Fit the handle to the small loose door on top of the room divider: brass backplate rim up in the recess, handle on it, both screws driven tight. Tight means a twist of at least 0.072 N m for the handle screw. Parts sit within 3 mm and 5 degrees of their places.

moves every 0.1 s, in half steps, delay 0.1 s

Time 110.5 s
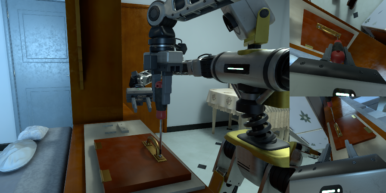C510 R502548437514541410401500484045e539511540 L513528379500600500559500419033e567462333

L499500498499386502500e514470526
L500506500500386500500
L498510499500402500500e501492511
L500510500500482500500e493514488
L500506500500568500500
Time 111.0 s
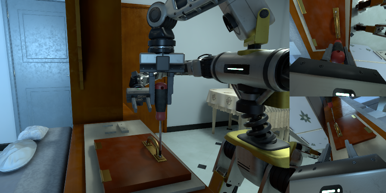C510 R502548437514541410401500484045e539511540 L513529378500600500600500507033e570456338

L500504500500610500500
L502504501500618500500
L502504501501620498500
L502504501501620498500e491528481
L502504501501620498500
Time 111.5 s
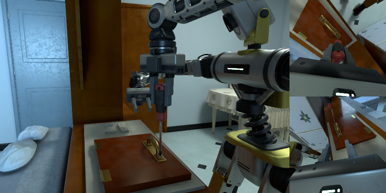C510 R502548437514541410401500484045e539511541 L513529379500600499570500428033e567463332

L504504501500620500500
L502504499502620499500
L502504499502618499500e494526484
L502504499501618498500
L502504499500620500500
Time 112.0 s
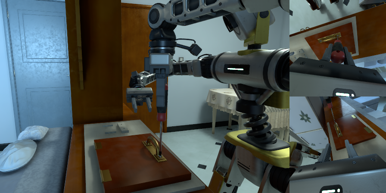C510 R502548437514541410401500484045e539511541 L514529378500600500469500405033e564470328

L502504499501620498500
L501504498501620498500e492524490
L501504498501620498500
L501504498501620498500e497512495
L501504496501620498500
